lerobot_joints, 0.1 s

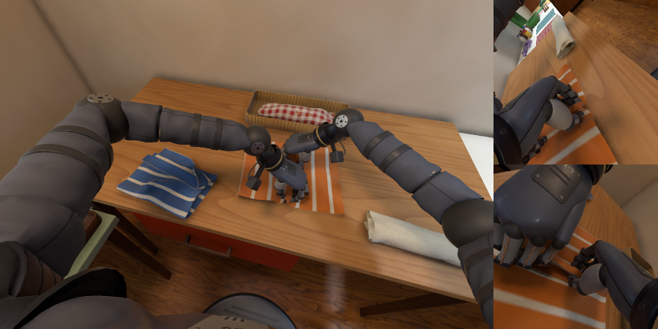R joints 62 20 -70 68 93 -64 -54, 573 -14 855, 0 2 -100, -1 100 2, 18, tips 16 33 123, 21 65 125, 4 67 125, -13 64 122, -28 66 109. L joints 78 29 -102 98 93 -38 -27, 455 -18 855, 0 -2 -100, -1 100 -2, 16, tips 15 -32 123, 20 -62 125, 4 -66 125, -13 -62 122, -28 -64 110. Torso joints 703. Base. Head 15 52. Camera 121 20 1407, 60 16 -79, 26 -97 0
{"right_j1.pos": 62.5, "right_j2.pos": 20.3, "right_j3.pos": -70.0, "right_j4.pos": 68.1, "right_j5.pos": 92.6, "right_j6.pos": -64.3, "right_j7.pos": -54.1, "right_grip.pos": 18, "right_thumb_x.pos": 15.5, "right_thumb_y.pos": 33.1, "right_thumb_z.pos": 123.1, "right_index_x.pos": 20.9, "right_index_y.pos": 64.7, "right_index_z.pos": 124.6, "right_middle_x.pos": 3.8, "right_middle_y.pos": 66.9, "right_middle_z.pos": 124.7, "right_ring_x.pos": -12.7, "right_ring_y.pos": 63.9, "right_ring_z.pos": 122.2, "right_little_x.pos": -27.8, "right_little_y.pos": 65.9, "right_little_z.pos": 109.4, "left_j1.pos": 78.2, "left_j2.pos": 28.9, "left_j3.pos": -102.5, "left_j4.pos": 98.4, "left_j5.pos": 93.2, "left_j6.pos": -38.1, "left_j7.pos": -26.6, "left_grip.pos": 17, "left_thumb_x.pos": 15.4, "left_thumb_y.pos": -32.4, "left_thumb_z.pos": 123.2, "left_index_x.pos": 20.5, "left_index_y.pos": -61.9, "left_index_z.pos": 124.6, "left_middle_x.pos": 3.9, "left_middle_y.pos": -66.0, "left_middle_z.pos": 124.7, "left_ring_x.pos": -12.9, "left_ring_y.pos": -62.3, "left_ring_z.pos": 121.6, "left_little_x.pos": -27.5, "left_little_y.pos": -64.1, "left_little_z.pos": 109.5, "t1.pos": 702.6, "forward.pos": 0.0, "left.pos": 0.0, "turn_left.pos": 0.0, "pan.pos": 14.9, "tilt.pos": 52.0}

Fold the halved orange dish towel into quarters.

{"right_j1.pos": 62.3, "right_j2.pos": 20.0, "right_j3.pos": -70.1, "right_j4.pos": 67.4, "right_j5.pos": 92.6, "right_j6.pos": -64.4, "right_j7.pos": -54.5, "right_grip.pos": 35, "right_thumb_x.pos": 14.5, "right_thumb_y.pos": 22.1, "right_thumb_z.pos": 125.1, "right_index_x.pos": 21.0, "right_index_y.pos": 71.7, "right_index_z.pos": 125.6, "right_middle_x.pos": 3.8, "right_middle_y.pos": 71.9, "right_middle_z.pos": 125.7, "right_ring_x.pos": -12.7, "right_ring_y.pos": 71.9, "right_ring_z.pos": 121.2, "right_little_x.pos": -27.8, "right_little_y.pos": 73.9, "right_little_z.pos": 109.4, "left_j1.pos": 77.9, "left_j2.pos": 28.6, "left_j3.pos": -102.6, "left_j4.pos": 97.8, "left_j5.pos": 93.4, "left_j6.pos": -38.3, "left_j7.pos": -27.0, "left_grip.pos": 35, "left_thumb_x.pos": 15.4, "left_thumb_y.pos": -22.5, "left_thumb_z.pos": 124.2, "left_index_x.pos": 21.5, "left_index_y.pos": -71.9, "left_index_z.pos": 125.6, "left_middle_x.pos": 3.9, "left_middle_y.pos": -70.8, "left_middle_z.pos": 125.6, "left_ring_x.pos": -12.9, "left_ring_y.pos": -72.3, "left_ring_z.pos": 121.6, "left_little_x.pos": -27.5, "left_little_y.pos": -73.1, "left_little_z.pos": 109.5, "t1.pos": 702.0, "forward.pos": 0.0, "left.pos": 0.0, "turn_left.pos": 0.0, "pan.pos": 14.9, "tilt.pos": 52.0}
